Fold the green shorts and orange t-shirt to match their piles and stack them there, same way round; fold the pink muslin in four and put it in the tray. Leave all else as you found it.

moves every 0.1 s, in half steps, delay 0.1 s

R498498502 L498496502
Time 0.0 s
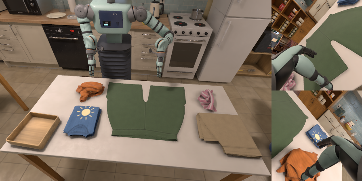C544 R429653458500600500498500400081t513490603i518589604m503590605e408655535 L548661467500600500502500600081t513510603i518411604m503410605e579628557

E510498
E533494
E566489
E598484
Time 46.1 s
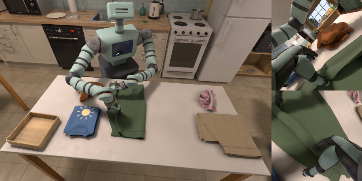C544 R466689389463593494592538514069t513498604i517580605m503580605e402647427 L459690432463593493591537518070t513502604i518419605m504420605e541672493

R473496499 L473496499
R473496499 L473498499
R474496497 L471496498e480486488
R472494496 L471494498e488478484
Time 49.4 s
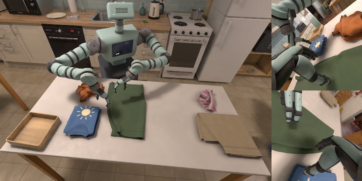C544 R452670400482598509585520451064t513501605i517578606m504577605e374630439 L481672427484598488579520559064t513499605i518422605m504422605e565643489

R506498524495530496500 L545498496505478497500
R506498524495530496500 L545498496505478497500
R506498524494530498500 L542498497505478497500
R507498525494530498500 L543500495505476497500
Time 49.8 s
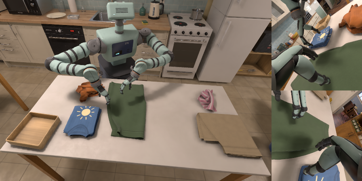C544 R454671405487599509572516432064t513501605i517578606m504577605e372627441 L490672425487599490568516572064t513499605i518422605m504422605e570641491

R507500525497532497500 L541500495505476497500
R507500525497532497500 L541500495505478495500
R509500526495530496500 L540500497505478495500
R509502526494530498500 L538502496503478497500
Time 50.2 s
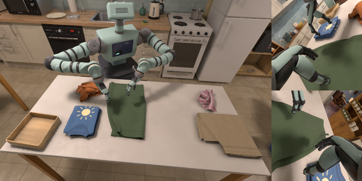C544 R455671410491599508554512417064t513501605i517578606m504577605e373627440 L500673424491599492554511583064t513499605i518422605m504422605e574639493

R509504526494530498500 L537502496503478497500
R511506528497530497500 L537504494505476497500
R511508528497532497500 L537506494505476497500
R511510526494532498500 L535508495505478497500
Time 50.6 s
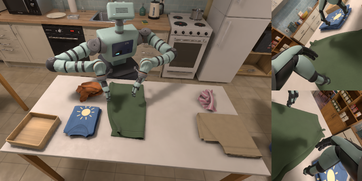C544 R457673415495600506533508406064t513501605i517578606m504577605e377629437 L508674422495600494539507592064t513499605i518422605m504422605e576637495

R511510526494530498500 L533510495504478495500
R511512528495530496500 L531510494504478495500
R511514528495530496500 L530512496505478497500
R512514524494528498500 L526512497505478497500
